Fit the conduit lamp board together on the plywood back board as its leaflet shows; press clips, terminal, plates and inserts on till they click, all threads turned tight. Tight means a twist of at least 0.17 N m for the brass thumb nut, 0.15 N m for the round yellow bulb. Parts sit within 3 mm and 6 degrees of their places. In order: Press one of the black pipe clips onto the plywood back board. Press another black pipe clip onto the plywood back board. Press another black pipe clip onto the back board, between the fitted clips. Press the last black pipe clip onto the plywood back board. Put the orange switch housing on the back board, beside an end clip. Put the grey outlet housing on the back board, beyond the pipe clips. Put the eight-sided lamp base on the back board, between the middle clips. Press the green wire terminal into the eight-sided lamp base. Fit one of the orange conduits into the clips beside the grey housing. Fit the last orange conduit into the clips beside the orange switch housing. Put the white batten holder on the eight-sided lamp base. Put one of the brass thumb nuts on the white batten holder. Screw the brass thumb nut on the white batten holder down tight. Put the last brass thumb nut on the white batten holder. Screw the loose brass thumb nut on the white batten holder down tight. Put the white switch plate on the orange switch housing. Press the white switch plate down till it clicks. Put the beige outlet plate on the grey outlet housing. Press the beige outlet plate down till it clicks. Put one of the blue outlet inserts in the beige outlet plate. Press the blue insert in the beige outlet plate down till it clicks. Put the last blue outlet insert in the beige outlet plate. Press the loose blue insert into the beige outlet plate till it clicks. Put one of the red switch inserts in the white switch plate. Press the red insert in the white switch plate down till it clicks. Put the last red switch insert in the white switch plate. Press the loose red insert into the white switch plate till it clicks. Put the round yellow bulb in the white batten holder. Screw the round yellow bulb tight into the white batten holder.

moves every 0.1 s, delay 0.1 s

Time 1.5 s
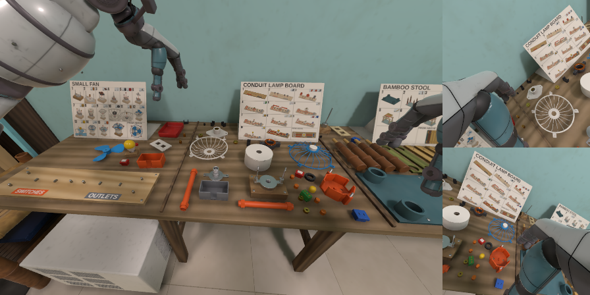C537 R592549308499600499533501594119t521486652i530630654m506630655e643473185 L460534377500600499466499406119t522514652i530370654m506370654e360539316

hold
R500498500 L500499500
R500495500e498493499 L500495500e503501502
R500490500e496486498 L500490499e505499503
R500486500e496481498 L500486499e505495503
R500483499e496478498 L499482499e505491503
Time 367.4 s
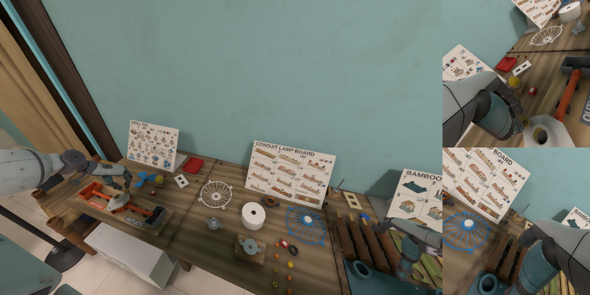C537 R639641300497600493534508594119t521486652i530630654m506630654e663550174 L369660380500600500420500439006t522455653i533429655m509428655e332549272

L500506500t500495500i500506500m500505500
L500506500t499495500i500505500m500505500
L500506500t500498499i500503499m500501499
L500507500t500493497i499505498m500504498
L500509500t501486495i498508497m499507497
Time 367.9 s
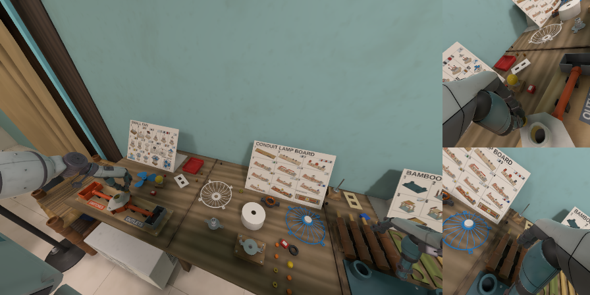C537 R639641300497600493534508594119t521486652i530630654m506630654e663550174 L369664380500600500421500439000t522449653i533436654m509434654e332549274

L500510500500503500500t502482493i498509496m499509496
L500507500499519500500t501489497i499506498m499505498
L499507500499536501500t501496499i500502500m500501500
L499507501499546501500
L499507500499553501500t501495499
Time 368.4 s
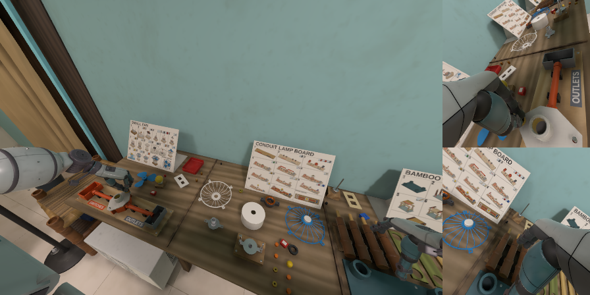C537 R639641301497600493534508594119t521486652i530630654m506630654e663550174 L369665381500600501402500481000t521449653i533438654m509436654e336551287

L499508500499558501500t501493498i500501499m500502499
L499508500499559502500t501492498i500501499e530504555
L499508500499559503500e531501552
L498507500499559503500t502490496i499503499m500503498e528502543
L497505500498548502500t502492497i499503499e519506526
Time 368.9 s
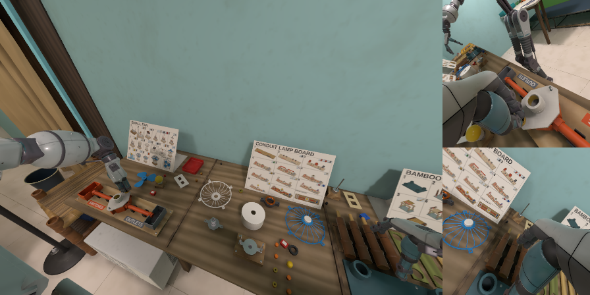C537 R639641300497600493534508594119t521486652i530630654m506630654e663550174 L369665381501600502430500571000t521449653i533438654m509436654e347552308

L497500500498524502500t501495499i500501500m500501500e507505509
L497497499499495502500t501495499i500501500
L498497499500467501500
L499498499501449500500i499502499
L499499499501442499500
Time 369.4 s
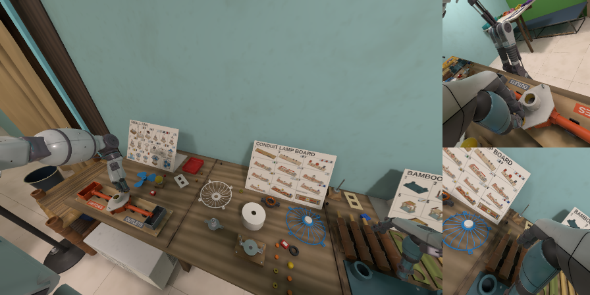C537 R639640300497600493534508594119t521486652i530630654m506630654e663549173 L369664380499600500429499571000t521448653i534437655m509436654e350553309

L500498499501441499500t501495498m500503499
L499499499501441499500t501493498i499503499
L499499499502443498500t501492497i499504498m499504498
Re499501500 L499499499502449498500t501497499i500502499m499501499e480493449
L500499498502455498500t500499500i500501500
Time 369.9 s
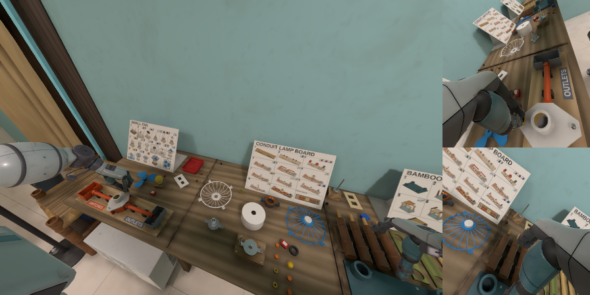C537 R639641300497600493534508594119t521486652i530630654m506630654e663549174 L369664380498600498404498471000t521448653i533436654m509436654e337550286

L501502499502470498500t500498500
L500509499502489499500
L501508501501513500500t501498499
L499507500500533501500t501498499i500499500m500501500
L499508501500544501500
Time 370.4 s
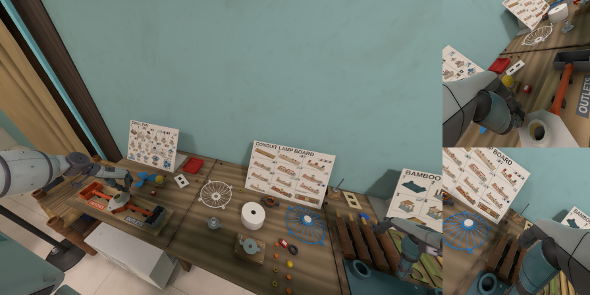C537 R639641301497600493534508594119t521486652i530630654m506630654e663550175 L369665381500600500408500460000t521449653i533438654m509436654e334550281

L498508501499552501500t501497499i500499500
L498508500499557501500t501495499i500502500
L499508501499559501500t501493498i500502499m500503499
L499508501499559502500i500503500m500502499e530505551
L498508501499559503500t501494498e529502545
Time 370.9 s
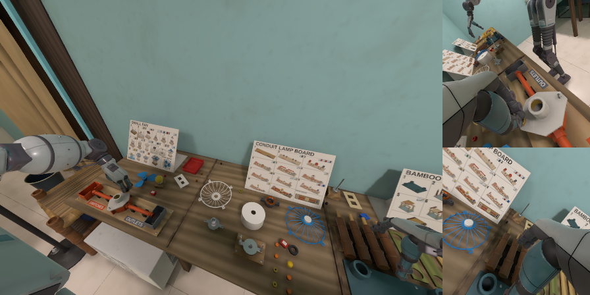C537 R639641300497600493534508594119t521486652i530630654m506630654e663550174 L369665380502600501419501559000t521450653i533439654m509437654e346553306

L498506501499552503500e523501533
L498501501499530502500t501497499i500497500m501500500
L498497500499502501500i500497500m501500500
L498497499499472501500t501496499i500498500m500501500
L499498499500451500500i500498500
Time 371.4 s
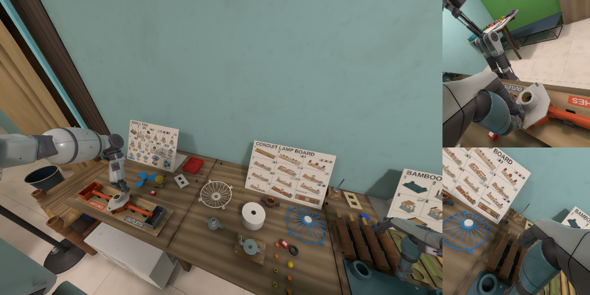C537 R639641300497600493534508594119t521486652i530630654m506630654e663550174 L369664380500600500447500585000t521450653i533439654m510436654e352553313

L499499498501443500500i500498500
L499499499501441499500t501496499m500500499
L500499499501441498500t501497500i501497500m500499500
L500499499501443498500t501498499i501496500
Re500500500 L500498499502448499500e479495448
